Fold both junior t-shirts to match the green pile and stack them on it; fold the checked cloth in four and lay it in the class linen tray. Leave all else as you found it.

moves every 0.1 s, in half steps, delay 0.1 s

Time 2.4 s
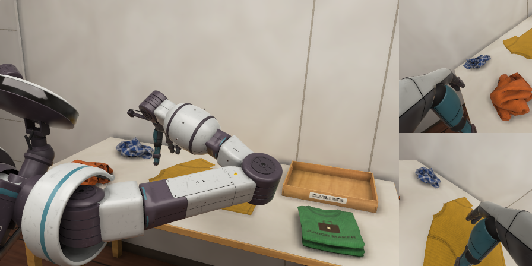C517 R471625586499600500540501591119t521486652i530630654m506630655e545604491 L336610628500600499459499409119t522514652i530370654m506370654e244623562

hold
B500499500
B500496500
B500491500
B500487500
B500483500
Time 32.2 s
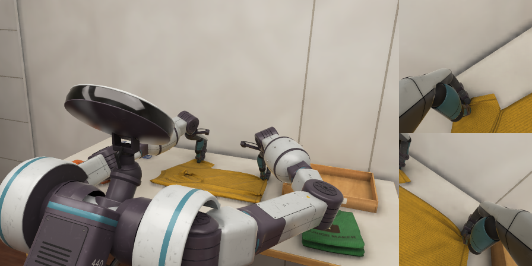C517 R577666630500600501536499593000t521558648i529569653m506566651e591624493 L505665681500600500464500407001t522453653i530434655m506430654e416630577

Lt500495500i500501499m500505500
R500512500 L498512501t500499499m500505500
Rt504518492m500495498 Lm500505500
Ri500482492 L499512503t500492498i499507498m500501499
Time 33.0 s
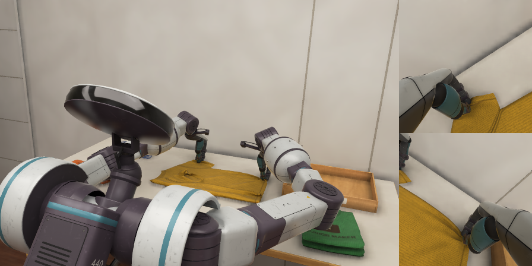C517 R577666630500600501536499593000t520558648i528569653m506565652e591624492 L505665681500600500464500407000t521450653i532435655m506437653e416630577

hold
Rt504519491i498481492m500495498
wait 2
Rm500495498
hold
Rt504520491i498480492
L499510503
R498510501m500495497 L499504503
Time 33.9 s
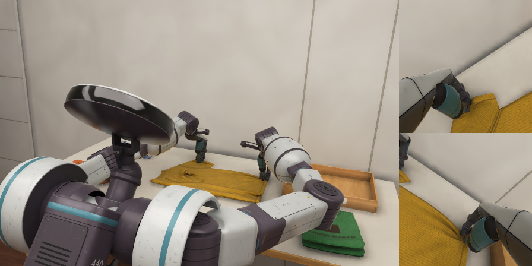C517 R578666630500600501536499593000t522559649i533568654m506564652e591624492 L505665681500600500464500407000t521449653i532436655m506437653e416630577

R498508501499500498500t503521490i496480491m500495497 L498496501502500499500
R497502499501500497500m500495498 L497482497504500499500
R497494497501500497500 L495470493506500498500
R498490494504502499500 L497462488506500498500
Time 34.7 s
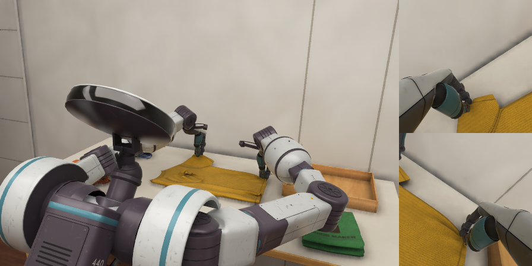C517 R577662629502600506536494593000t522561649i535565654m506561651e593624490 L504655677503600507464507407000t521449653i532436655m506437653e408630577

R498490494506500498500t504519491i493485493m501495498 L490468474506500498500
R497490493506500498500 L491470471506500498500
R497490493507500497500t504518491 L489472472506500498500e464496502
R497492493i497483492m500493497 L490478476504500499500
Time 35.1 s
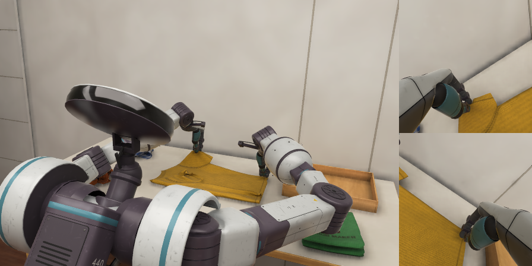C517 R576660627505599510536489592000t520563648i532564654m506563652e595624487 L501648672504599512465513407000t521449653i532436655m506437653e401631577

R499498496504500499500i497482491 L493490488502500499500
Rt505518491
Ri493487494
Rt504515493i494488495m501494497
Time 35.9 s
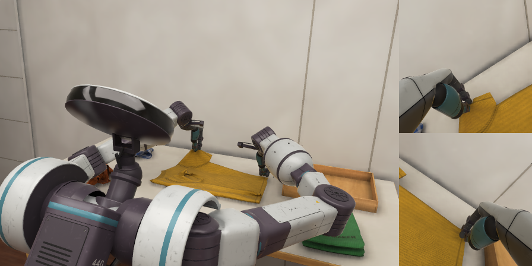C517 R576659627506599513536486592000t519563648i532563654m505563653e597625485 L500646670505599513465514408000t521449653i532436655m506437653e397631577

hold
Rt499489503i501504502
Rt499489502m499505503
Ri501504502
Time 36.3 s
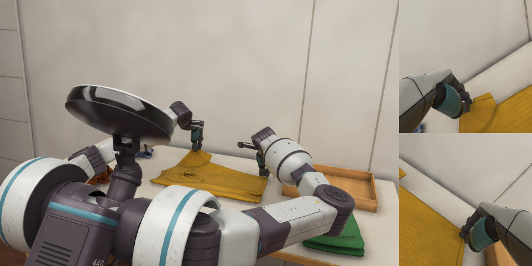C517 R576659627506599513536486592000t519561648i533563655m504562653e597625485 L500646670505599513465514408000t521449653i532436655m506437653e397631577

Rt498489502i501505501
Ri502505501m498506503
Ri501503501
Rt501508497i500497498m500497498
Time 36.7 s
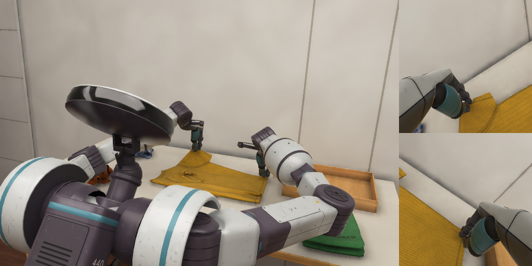C517 R576659627506599513536486592000t517551649i533563655m503567656e597625485 L500646670505599513465514408000t521449653i532436655m506437653e397631577

Rt504522492i499489494m502492496
Rt505529488i497482490m502490494
Rt504523490i497486493m502492496
Rt502510496i496497499m502494497
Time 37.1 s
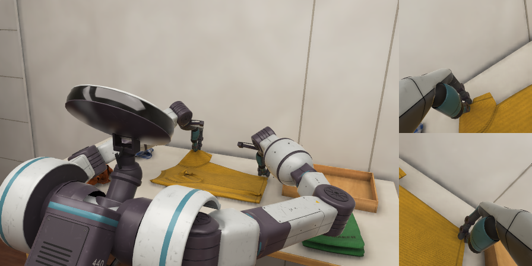C517 R576659627506599513536486592000t520567644i534554650m503562653e597625485 L500646670505599513465514408000t521449653i532436655m506437653e397631577

Rt500496502i498504502m502500500
Rt499490505i498507503m501502501
Rt498484507i499508503m500504502
Rt498482507i501508503
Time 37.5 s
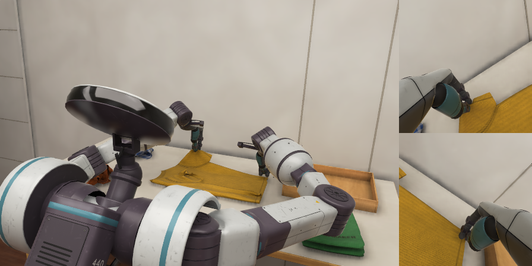C517 R576659627506599513536486592000t520569644i533560653m504562653e597625485 L500646670505599513465514408000t521449653i532436655m506437653e397631577

Rt497482507
Rt497482506i502507503
Ri502507503m500503502
Rt496481506i502507503
Rt496482505i502507502
hold
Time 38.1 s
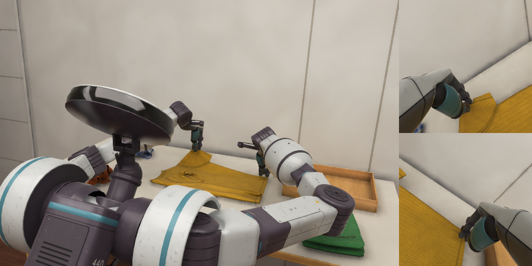C517 R576659627506599513536486592000t520567644i534561654m505562654e597625485 L500646670505599513465514408000t521449653i532436655m506437653e397631577

hold
hold
hold
hold
hold
hold
Rm499505502
hold
hold
hold
hold
hold
hold
hold
Rt496485505
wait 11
R501500502498500501500t496483506i503510503m500506502
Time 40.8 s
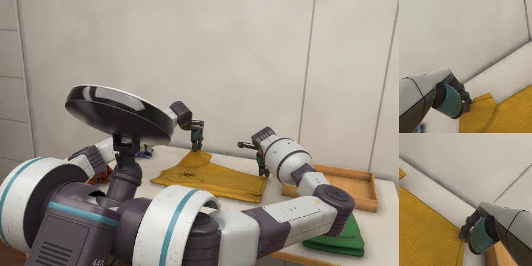C517 R576659627506599513536486592000t519565642i533559653m504562654e597625485 L500646670505599513465514408000t521449653i532436655m506437653e397631577

R500498504496500501500t496475507i503517505m499511503
R501496508494498502500t496466507i504523507m499519503
R502498510494498502500t496464507i504524506m498523504
R503500512494500502500t500481502i499511501m500515500
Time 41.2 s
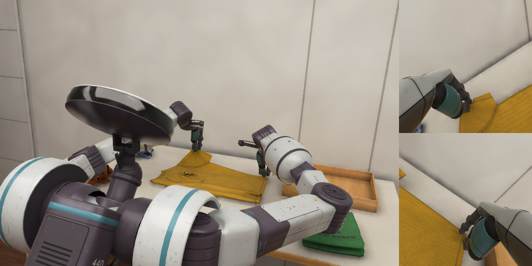C517 R576659628504599510536490593015t516541649i537578659m503575656e596624487 L500646670505599513465514408000t521449653i532436655m506437653e397631577

R503500512494500502500t502493501i498508500m501507499
R503498512493500503500t502499501i497507499m502502498
R503500514493500503500t502501502i498503498
R504504516494500502500t502501502i498502497m501499499
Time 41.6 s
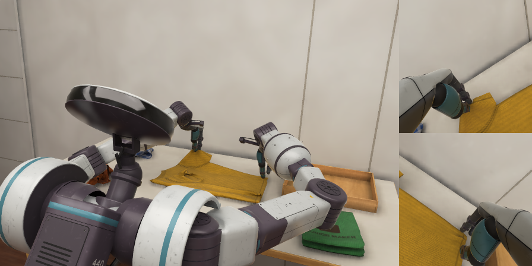C517 R577659630502600505536495593034t518530650i534583659m504585655e593623491 L500646670505599513465514408000t521449653i532436655m506437653e397631577

R506510515494500502500t502501502i498502497
R505510513494500502500i498502498
R504508509496500501500t501501501
R502504506i499500499
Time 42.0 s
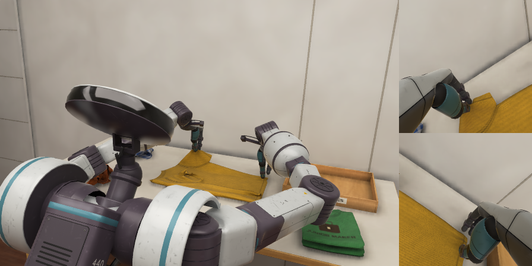C517 R578661633500600500536500593034t520531652i531585656m505585655e589622495 L500646670505599513465514408000t521449653i532436655m506437653e397631577

R501502502t501501500
Rt502501501i499500499m501500500
hold
hold
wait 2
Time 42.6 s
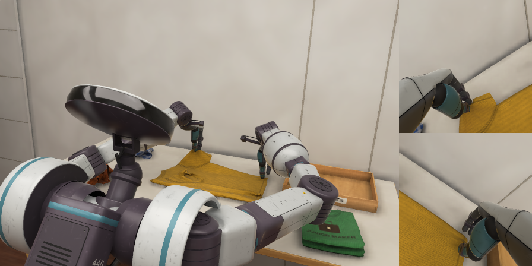C517 R578661634500600500536500593032t522532654i530584655m506585655e588622496 L500646670505599513465514408000t521449653i532436655m506437653e397631577

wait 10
R500506500
R497514499
R497520499
R497522499
R497518499
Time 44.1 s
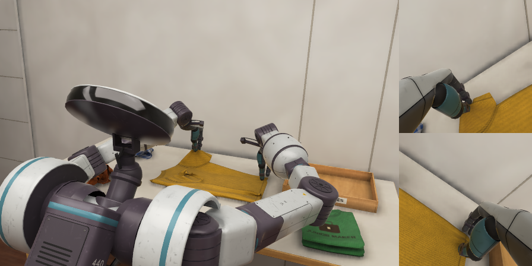C517 R578664634500600500536500593032t522532654i530584655m506585655e588623496 L500646670505599513465514408000t521449653i532436655m506437653e397631577

R498512501
R500510500
Rt500499500
hold
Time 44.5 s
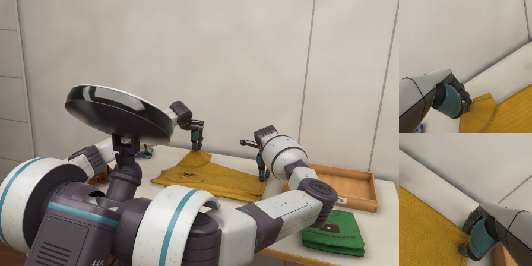C517 R577665633500600500536500593031t521533653i530584655m506585655e588624496 L500646670505599513465514408000t521449653i532436655m506437653e397631577

hold
Rt501498500
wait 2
Rt501500500i500499500m500498500
R499508498t500503500i500495500m500495500
R499508496m500495500
R498508494t500503501i500495500m500495500
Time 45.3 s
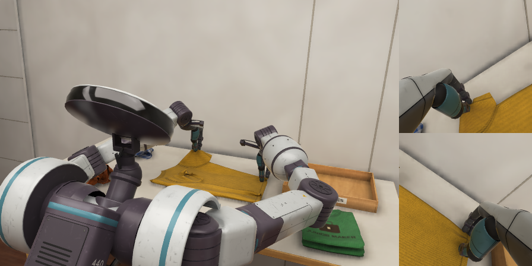C517 R577665633500600500536500593027t521534653i530582655m506582655e588625496 L500646670505599513465514408000t521449653i532436655m506437653e397631577

R498508494t501503501i500495500m500495500
R498508494t501503501i500495500m500495500
R498508494t500504500i500495500m500495500
R498508494t500504500i500494500m500494500
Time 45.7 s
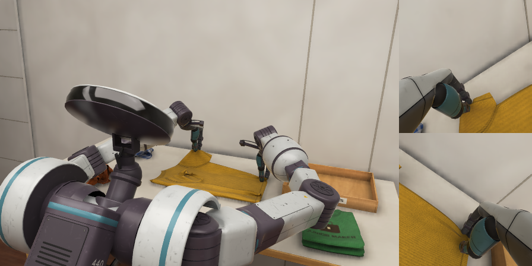C517 R577665632500600500536500593016t521539653i530576655m506576655e589625495 L500646670505599513465514408000t521449653i532436655m506437653e397631577

R498508494t500504500i500494500m500494500
R500508494t501504501i500494500m500494500
R500508494t501504501i500494500m500494500
R500508496t501504500i500493499m500494499
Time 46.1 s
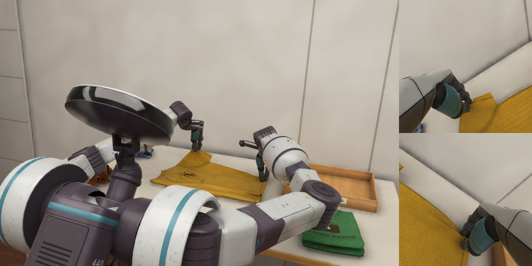C517 R576665631500600500536500593004t521544653i530570655m506569655e590625494 L500646670505599513465514408000t521449653i532436655m506437653e397631577

Rt501505499i500493499m500494499
Rt501506500i500493499m500494500
Rt501503499i500497499m500499499
Rt501511497i499492497m500496498
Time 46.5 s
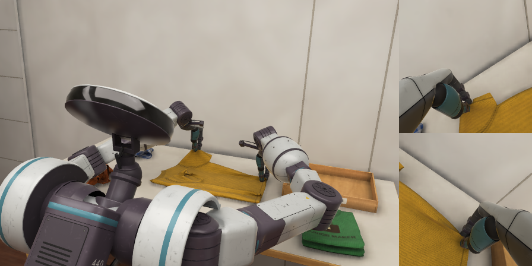C517 R576665630500600500536500593000t521546654i530566656m506564656e590625493 L500646670505599513465514408000t521449653i532436655m506437653e397631577

Rt502519494i499486495m500492496
Rt503522493i499486495
Rm501493497
hold
hold
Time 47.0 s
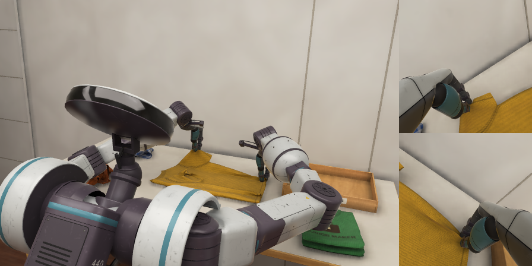C517 R576665630500600500536500593000t521547654i530564655m505562655e590625493 L500646670505599513465514408000t521449653i532436655m506437653e397631577

hold
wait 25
R501504497502500499500 L499500498
R500500496506500498500 L500496496502500499500
R500494494507500497500 L499494492504500499500
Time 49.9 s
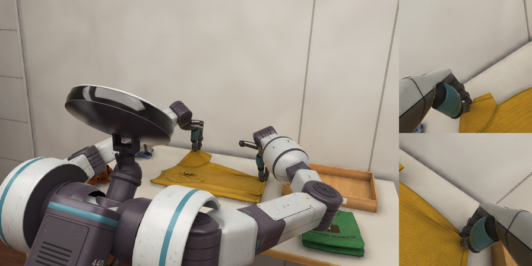C517 R576665630501600501536499593000t521547654i530564655m506562655e591625493 L500646669505599513465514408000t521449653i532436655m506437653e397631577

R499488492511500496500 L497490488504500499500
R499482492513502495500 L495488483504500499500
R498480490513502495500 L494486479506500498500
R496482489513500495500 L492486475506500498500
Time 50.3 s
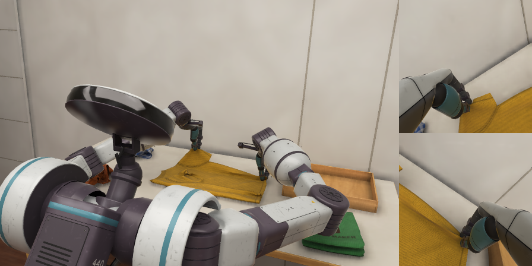C517 R576662629504599510536490593000t521547654i530563655m506562655e594626489 L500643666506598517465518408000t521449653i532436655m506437653e394632577

R497486488513500495500 L489486472506500498500
R495488487513500495500 L487482468507500497500
R495488487511500496500 L486482465509500496500
R495490487509500496500 L485484463507500497500
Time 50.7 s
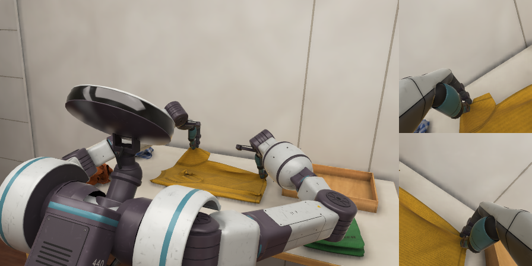C517 R575659627508598519535479591000t521547654i530563655m506562655e597628484 L497639660509597523465524409000t521449653i532436655m506437653e388633576

R495492487510500498500 L485488463507500497500e463502493
R497496486511500496500 L486492465507500497500
R495498487511500496500 L485496463507500497500
R493502488509500496500e511506478 L485502463507500497500
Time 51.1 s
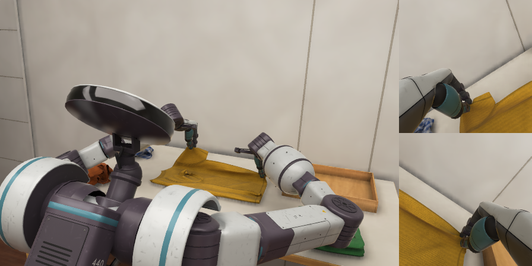C517 R574657624511596527535471589000t521547654i530563655m506562655e600629479 L495637652511595529466531411000t521449653i532436655m506437653e380635574

R495504487509500496500e513504478 L485508463507500497500
R495502487509500496500 L486512465509500496500
R495504487509500496500 L485514463509502496500
R497502486511500496500 L485516463507500497500
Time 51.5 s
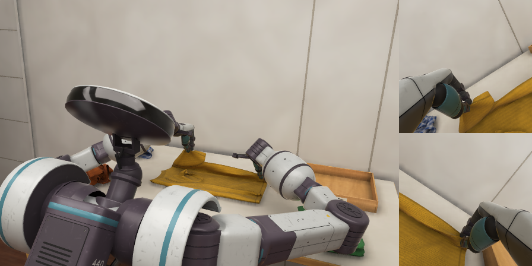C517 R573657621513593534534463587000t521547654i530563655m506562655e602631474 L492638644514592536467538414000t521449653i532436655m506437654e372639572

R495504487509498496500 L486516465507500497500
R496504489509498496500 L487518467507500497500e469512487
R496506491509500496500 L487520468507500497500e469510487
R496506491507500497500 L488522470507500497500
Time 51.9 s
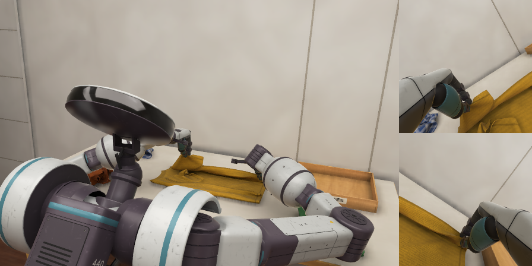C517 R572658619516590541532456584000t521547654i530563655m506562655e604634470 L488642637516590542468544416000t521449653i532436655m506437654e365643568

R496506491507500497500 L489522472507500497500
R496506491507500497500 L491524473507500497500
R496508491507500497500 L490526474506500498500
R499508492507500497500 L490530474506500498500
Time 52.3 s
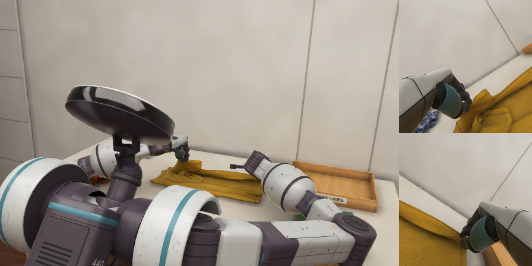C517 R571659617518587546531451581000t521547654i530563655m506562655e605637467 L486646631518587547469550419000t521449653i532436655m506437654e360646565

R497510493507500497500 L490532476507500497500
R497510493507500497500 L491534478507500497500
R498510494506500498500 L492534480506500498500e481514484
R499508496504500499500 L494530481504500499500
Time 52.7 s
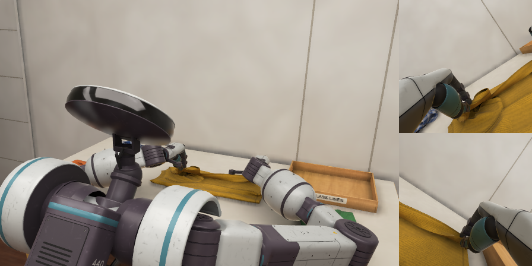C517 R571661616520584551530446578000t521547654i530563655m506562655e605640464 L484653626520584551470555422000t521449653i532436655m506437654e355651561

R499508496504500499500 L494526485504500499500
R499508496504500499500 L496522491
L498516494503500501500
hold
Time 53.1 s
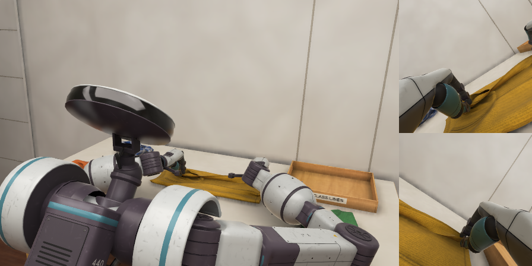C517 R571662615520582553529443577000t521547654i530563655m506562655e605642463 L483658623521582553470557423000t521449653i532436655m506437654e352654558

hold
hold
R500502500
hold
hold
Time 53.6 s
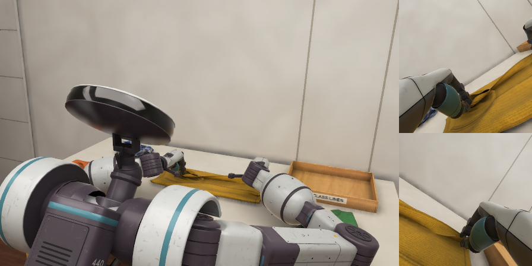C517 R571662615520582553529443577000t521547654i530563655m506562655e605642463 L483659623520582554470557424000t521449653i532436655m506437654e352655558

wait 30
R500496500496500501500t503520493i499488495 L500498500497500499500t505468485i496521490m501508495
R499494498493500503500t502511496i500499499m500502499 L501496502494500500500t503481492i497510495m500500498
R499492498491500504500t501495499i500511500m500514500 L499496503493500503500t501505498i498491499m500487500
R499494498491500504500t501484499i500519500m500524501 L499496503493500503500t501520500i499481500m500486500
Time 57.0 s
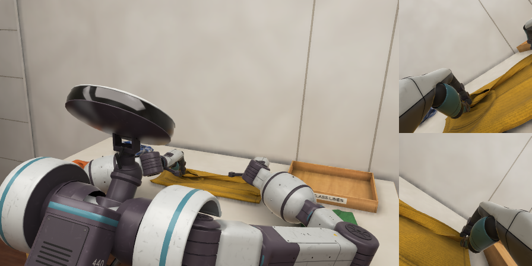C517 R571662615520584551530446578000t521547654i530565655m506563655e605641463 L483659623520583552470555422000t520448653i532436655m506436653e352654559

R499494498491500504500t501481500i500520500m500520500 L501494502493500503500t502523501i499477500m500482501
R497492499491502504500t500486500i500514499 L501494502493500503500i499484500m500487501
Rt500495500i500505499m500503499e501484508 L501498502t500507501i499495500m500493501
R500498500498500501500 L501500502t500501500
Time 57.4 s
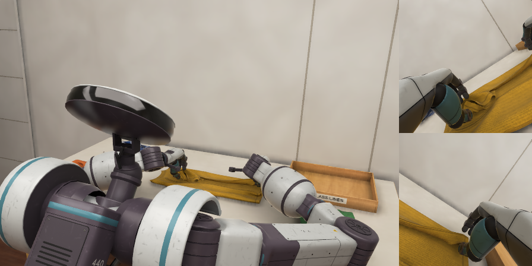C517 R570660614518588545532452582033t522531653i530585655m506585655e605638465 L483658623518586547469550419033t521468653i530414654m506417654e353652560

Ri500499500m500499500
hold
R500500500
hold
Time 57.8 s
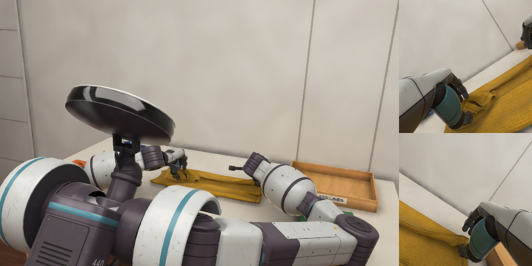C517 R570660614517588544532453582034t522530653i530585654m506585654e606637465 L483658623518587547469550419034t521469653i530414655m506415654e354652560

hold
R500502500494500502500 L499502498494500502500
R499502498487500505500 L499502496489500504500
R499502496481500507500 L497502493483500507500e509480511
R497502493478500509500 L496502489478500509500
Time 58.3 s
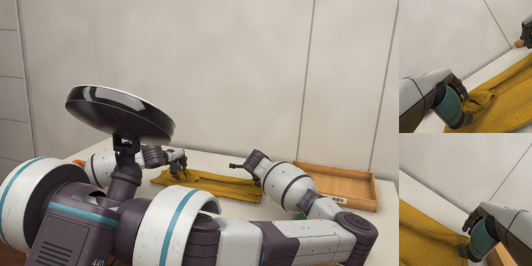C517 R570661614515591539533459585034t522530653i530585654m506585654e605636466 L483658623516589542468545417034t521469653i530414655m506415654e354651561

R495500487476500510500 L493500483476500510500
R493500481476500510500 L492498480476500510500
R491500478476498510500 L491498478476500510500
R490498474476498510500 L491498473478500509500
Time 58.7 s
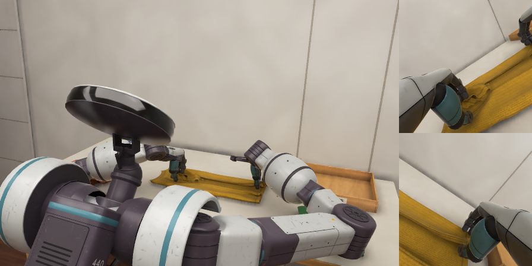C517 R569661610508597522535476591034t522530653i530585654m506585654e605631470 L481659618510596525466527410034t521469653i530414655m506415654e356647563

R487496467478496509500e503476503 L490496465478504509500
R484494461480492508500e507476495 L491492461480508508500
R487492468485490506500 L496488469484510509500
R493490481489488504500 L504486479488512507500
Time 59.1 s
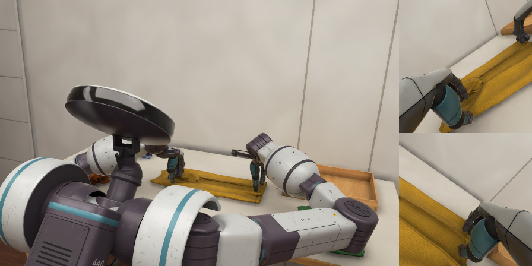C517 R565661602502600507532493594034t522530653i530585654m506585654e606627470 L479658610505599510461511409034t521469653i530415655m506415654e358645565

R498484490492486501500 L514484486489514504500
R500478494494484500500 L520478485491516504500e515482511
R499472496494480502500 L526472483495520504500
R499466496496478501500 L528466484495522504500
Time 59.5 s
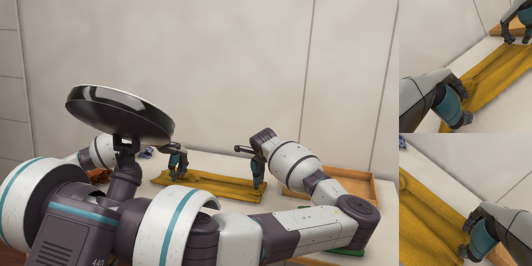C517 R565657599501600502521498598034t522530653i530585654m506585654e606624469 L482654606502600503450503413034t521469653i530415655m506415654e361642567

R499462496498476501500 L530464484494524502500
R499460498498476501500 L533464485496524501500
R500464500498480501500 L527468487498520501500
R500474500498486501500 L520476490500516500500
